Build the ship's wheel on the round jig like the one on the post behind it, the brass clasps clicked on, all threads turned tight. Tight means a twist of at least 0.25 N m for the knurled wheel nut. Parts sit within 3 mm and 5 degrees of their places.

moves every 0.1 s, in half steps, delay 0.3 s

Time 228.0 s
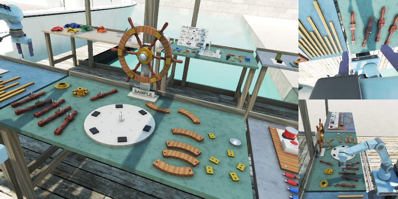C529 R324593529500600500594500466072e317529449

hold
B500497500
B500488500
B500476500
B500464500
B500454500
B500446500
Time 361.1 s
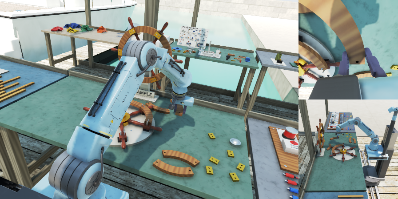C529 R543639473505599514596499471035e496550414

R379500439498558502500
R382500440498556500500
R384502442498552500500
R390504445500544500500
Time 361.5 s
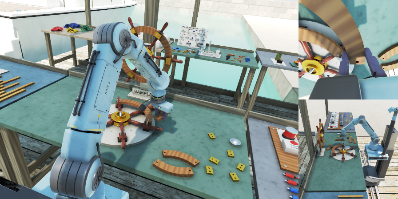C529 R517639460510599511574500433035e474537408

R405508454500536500500
R425514463498526500500e437498484
R455520480498516500500e462504499
R479520491e487508508
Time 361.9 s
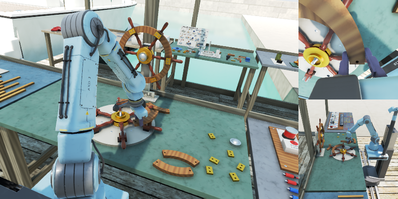C529 R493639447513599507545500410035e454530400

R496514499e499506510
R500508500
hold
hold
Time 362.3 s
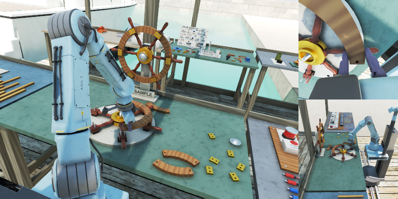C529 R485643443513599505535500406035e446530399

hold
R498504500
R498508500
R498514500
R498516500
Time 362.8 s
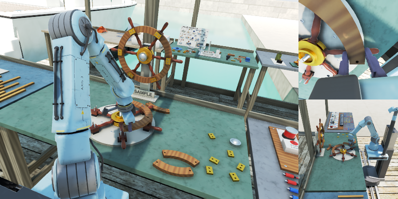C529 R485644443513599505535500406035e446530400

R498512500
R500508498
R500510498
R500514500
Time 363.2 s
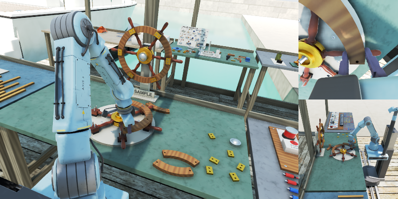C529 R484646443513599505535500406035e446531402

R500510500
hold
hold
hold
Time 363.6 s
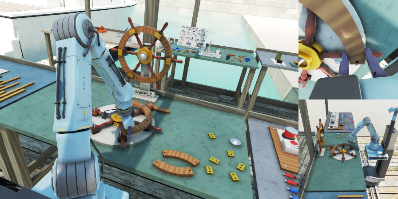C529 R484649443513599505535500407035e447532403

R498508500
R498516502
R498516502
R500508500500500500510
R500502500500500500508
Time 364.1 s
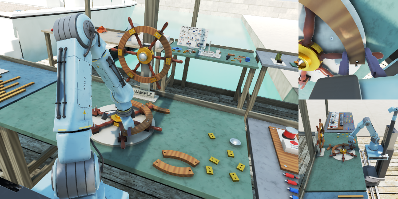C529 R484651443513599505535500406035e447533404

R500502500
hold
hold
hold
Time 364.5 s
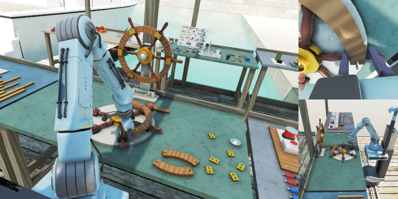C529 R484652443513599505535500406043e448534406

R498496502
R499490504
R498480502
R505468495500502500500
R531448474498512502500
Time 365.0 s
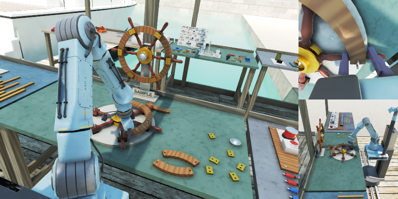C529 R484652443513599505535500406043e447534406

R562436448499526506504
R587454424499538508500
R600480413499546508500
R602496410499550508500
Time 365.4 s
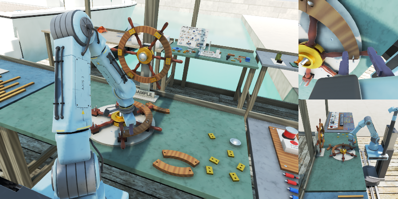C529 R488643440512599503529499404043e447530400

R604500410499552508500
R604512410501552508500
R596530417501548508500
R578556432501540506500
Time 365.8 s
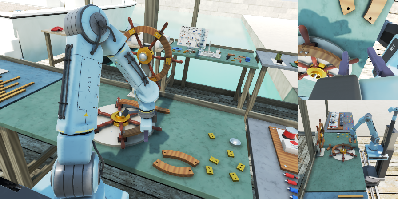C529 R510638421506600499495500400044e459526394

R554574453501532504500e584546542
R529568474500518502500e565540534
R511548489500506500500e543526521
R503526496e521514509
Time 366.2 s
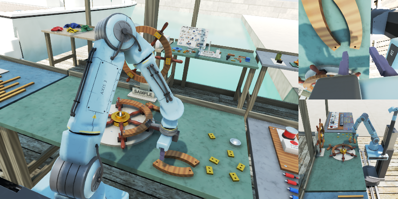C529 R529647405500600499462499407047e477530397

R500512500e509508505
R500504502e502502502
hold
hold
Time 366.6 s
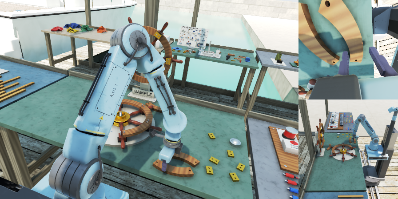C529 R531656403500600499457499410047e488536403

hold
R500508500
R500516498
R500524498
R498524498
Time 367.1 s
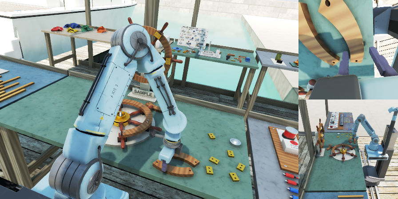C529 R531657403500600499457499410047e488537403

R500518498
R500508498502500500500
hold
R500500500
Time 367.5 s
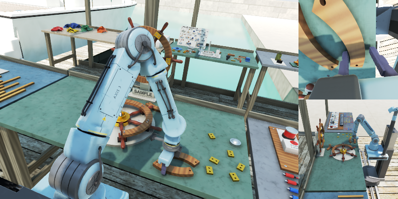C529 R531661403500600499457499410047e492539404

hold
R500500500500500500460
R500500500500500500460
R500500500500500500460
